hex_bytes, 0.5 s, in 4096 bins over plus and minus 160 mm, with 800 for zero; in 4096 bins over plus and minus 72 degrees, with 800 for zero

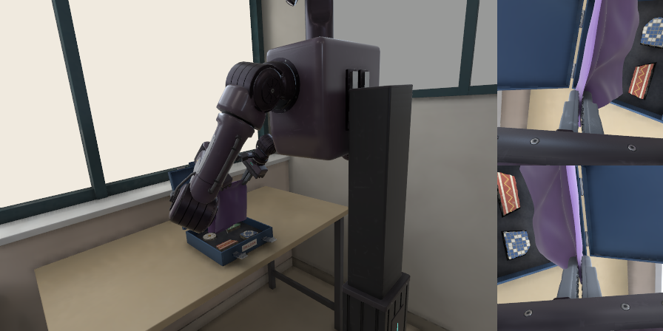R -45 340 1141, -52 79 33, -52 -60 61, 4. L -159 338 1039, -29 78 55, 60 59 -53, 4. Base. Camera 612, -2 23 97, 100 7 0

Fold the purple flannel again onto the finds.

7E88FF9168297E6807FFF7E26FF9137D67EC807FFF800800800
